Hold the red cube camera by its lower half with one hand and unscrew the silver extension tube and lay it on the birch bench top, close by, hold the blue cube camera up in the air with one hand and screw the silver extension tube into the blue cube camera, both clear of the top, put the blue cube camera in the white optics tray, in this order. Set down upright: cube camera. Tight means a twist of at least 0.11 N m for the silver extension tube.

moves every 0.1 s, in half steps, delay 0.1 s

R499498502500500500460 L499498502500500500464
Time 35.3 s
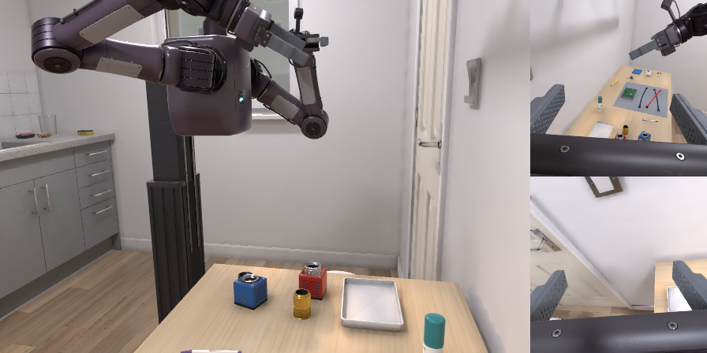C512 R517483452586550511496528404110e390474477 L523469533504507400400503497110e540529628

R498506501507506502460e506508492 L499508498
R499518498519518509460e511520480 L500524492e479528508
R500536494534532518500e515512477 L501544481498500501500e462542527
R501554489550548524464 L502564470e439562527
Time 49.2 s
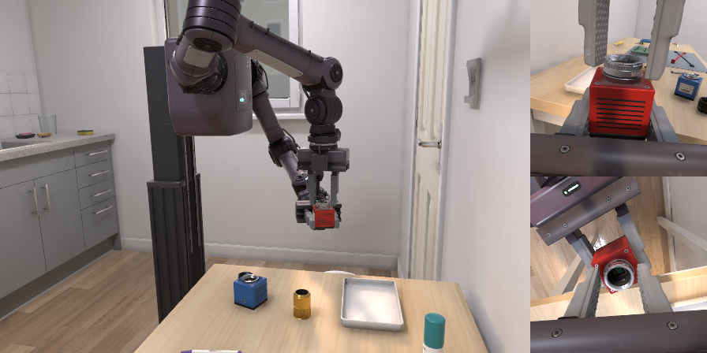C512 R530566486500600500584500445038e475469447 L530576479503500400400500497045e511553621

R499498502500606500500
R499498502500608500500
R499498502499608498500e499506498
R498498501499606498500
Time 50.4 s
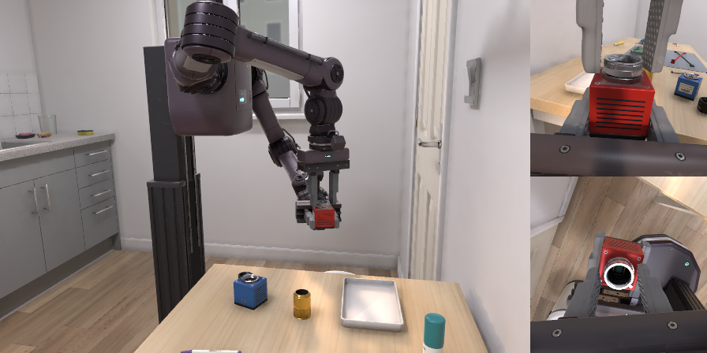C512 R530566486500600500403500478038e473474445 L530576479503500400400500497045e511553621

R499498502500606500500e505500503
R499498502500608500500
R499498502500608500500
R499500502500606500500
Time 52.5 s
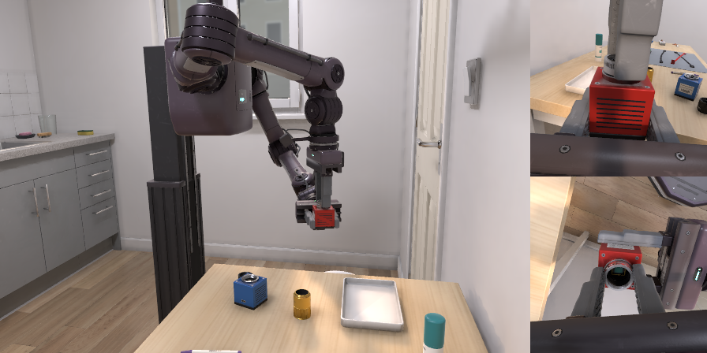C512 R530566486500600500469500595029e473474445 L530575480503500400400500497045e511553621

R499498502500392500500
R499498502500392500500
R499496502499392498500e503490503
R499496502499394498500
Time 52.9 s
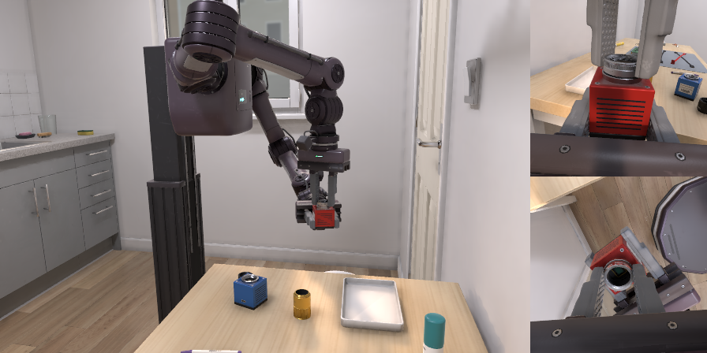C512 R530566486500600500405500532029e474472446 L530575480503500400400500497045e511553621

R499498504500394500500
R499498504500392500500e507490504
R499498504499392498500
R499496502499392498500
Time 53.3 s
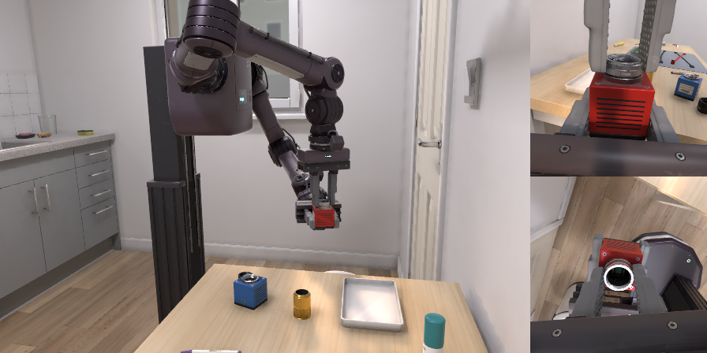C512 R530566486499600500407500463029e474471446 L530575480503500400400500497045e511553621

R499496502500394500500e505490505
R499496502500394500500
R499498504499392498500
R499498504499392498500e503488503
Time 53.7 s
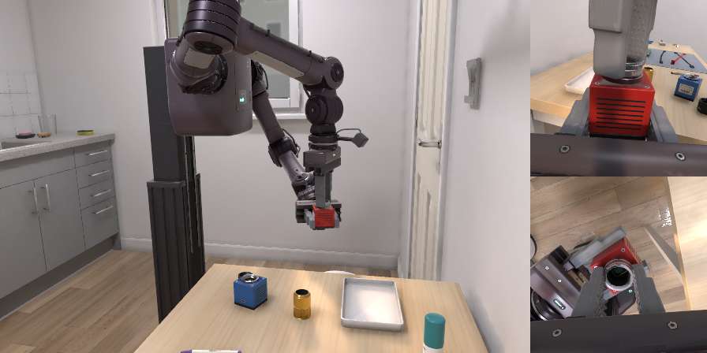C512 R530565486500600500463500407029e474469447 L530575480503500400400500497045e511553621

R497498503500392500500
R499496502500392500500
R499496502500394500500
R499496502500394500500e502504499
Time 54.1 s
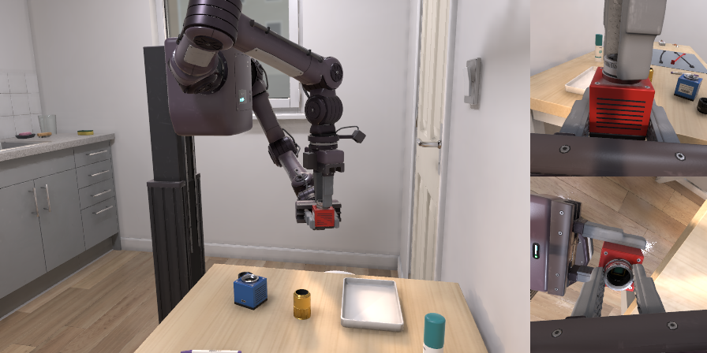C512 R530566486500600500543500410029e475467447 L530575480503500400400500497045e511553621

R499498502500392500500
R499498502499392498500
R499496502499392498500
R499496502500394500500e502504499
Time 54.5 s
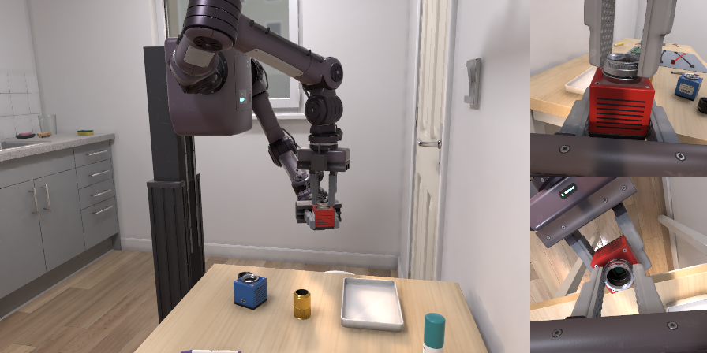C512 R530566486500600500595500469029e475467447 L530575480503500400400500497045e511553621

R499496502500394500500
R499498502499400498510
R499498502499438498509
R499496502500478500500
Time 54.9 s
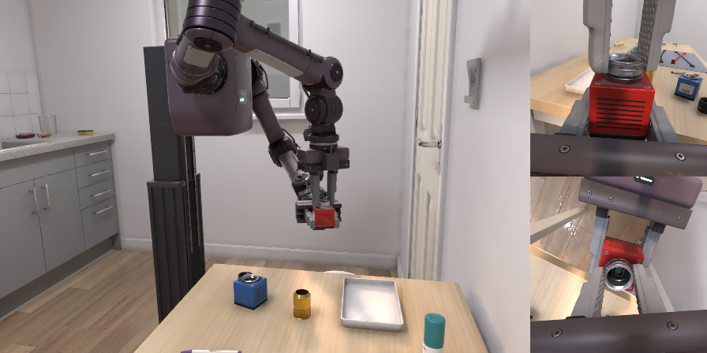C512 R530566486500600500591500542029e474467447 L530575480503500400400500497045e511553621

hold
hold
hold
R499500502498508499500
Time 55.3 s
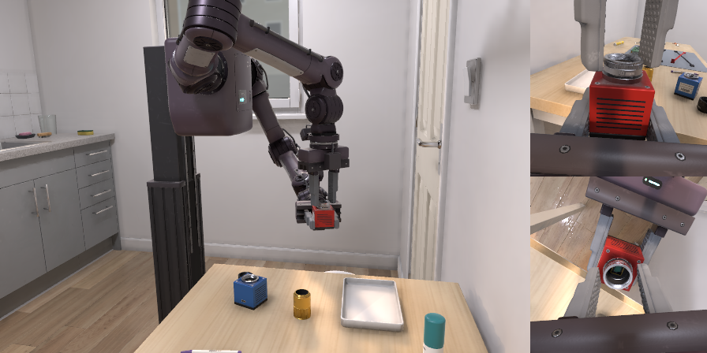C512 R530565486500600500589500546038e474467447 L530576480503500400400500497045e511553621

R499500502498546499500
R497498503500586500500e502504499
R497498503500604500500
R499498502500606500500
